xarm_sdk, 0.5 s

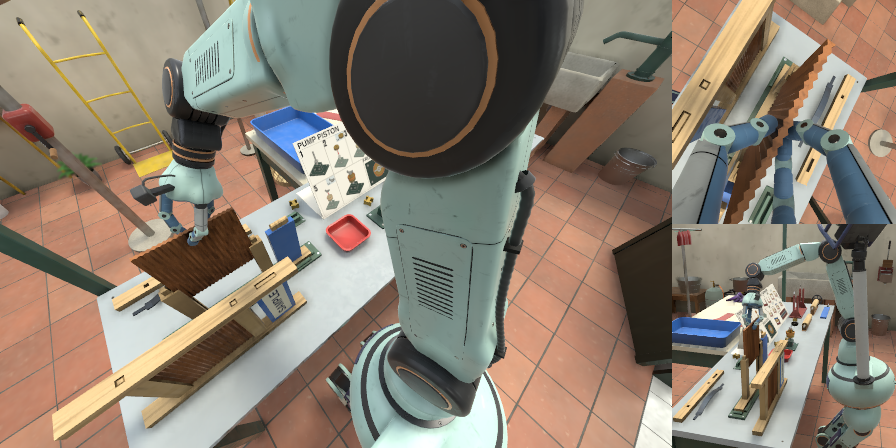R 414 206 1156, -6 50 -87, 100 4 -4, 6, tips 0 -16 147, 4 5 145, -10 5 144. Base. Head -41 52. Camera 30 161 1520, 47 -40 -79, -65 -76 0
arm.set_servo_cartesian([414.3, 206.1, 1155.5, -177.2, -29.9, 90.8])
arm.set_gripper_position(36)
arm.move_thumb(0.0, -15.8, 146.8)
arm.move_index(4.2, 4.7, 145.5)
arm.move_middle(-9.6, 4.8, 143.9)
base.move(0.0, 0.0, 0.0)
head.move(-40.9, 51.9)

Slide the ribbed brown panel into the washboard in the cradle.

arm.set_servo_cartesian([414.4, 206.5, 1082.3, -177.1, -29.9, 90.8])
arm.set_gripper_position(0)
arm.move_thumb(0.0, -1.5, 139.5)
arm.move_index(0.3, -7.4, 139.8)
arm.move_middle(-8.4, -1.1, 141.9)
base.move(-0.1, -0.1, 0.0)
